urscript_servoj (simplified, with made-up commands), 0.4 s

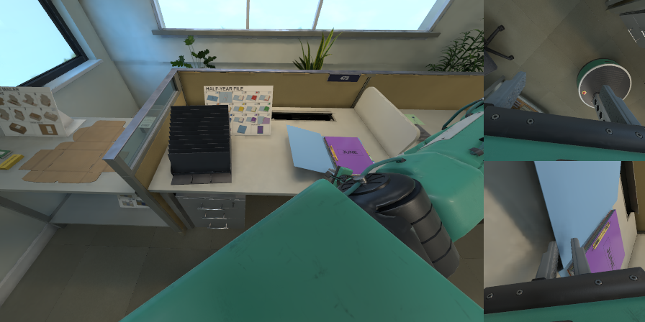R joints 34 99 -111 110 -40 -51 -101, 264 -691 47, 64 -48 -60, 34 -52 78, 20. L joints -13 110 19 101 110 -92 17, 480 537 434, 0 0 -100, 0 -100 0, 110. Torso joints 683. Base. Head -34 50. Camera 116 -43 720, 53 -36 -77, -56 -83 0
right: servoj([0.5980, 1.7300, -1.9322, 1.9286, -0.7066, -0.8981, -1.7609])
right: rq_move(209)
left: servoj([-0.2193, 1.9138, 0.3283, 1.7622, 1.9182, -1.5971, 0.2904])
left: rq_move(0)
set_torso([0.683])
set_base([0.000, 0.000, 0.0000])
set_head([-0.5931, 0.8721])

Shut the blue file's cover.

right: servoj([0.5984, 1.7165, -2.0000, 1.9079, -0.8163, -1.0674, -1.3817])
set_base([0.000, 0.000, 0.0003])
